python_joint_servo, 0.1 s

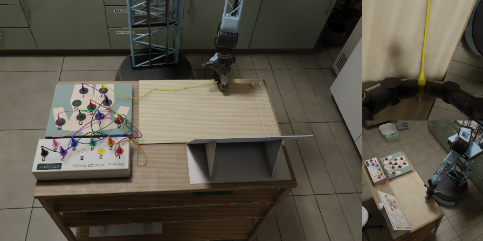R joints -35 61 -18 106 48 22 154, 633 218 804, 0 0 -100, -99 -11 0, 6, tips 0 -17 158, 30 119 162, 0 12 160, -30 118 163. Torso joints 653. Base. Camera 1691 -246 1970, -58 16 -80, 19 98 6
arm.servo_j([-0.619, 1.065, -0.316, 1.843, 0.832, 0.376, 2.692])
arm.gripper.move(0.006)
arm.move_thumb(0.000, -0.017, 0.158)
arm.move_index(0.030, 0.119, 0.162)
arm.move_middle(0.000, 0.012, 0.160)
arm.move_ring(-0.030, 0.118, 0.163)
torso.move(0.653)
base.move(0.000, 0.000, 0.000)

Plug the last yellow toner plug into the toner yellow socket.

arm.servo_j([-0.624, 1.055, -0.323, 1.848, 0.829, 0.383, 2.696])
arm.gripper.move(0.000)
arm.move_thumb(0.000, -0.014, 0.156)
arm.move_index(0.030, 0.111, 0.168)
arm.move_middle(0.000, 0.008, 0.158)
arm.move_ring(-0.030, 0.112, 0.167)
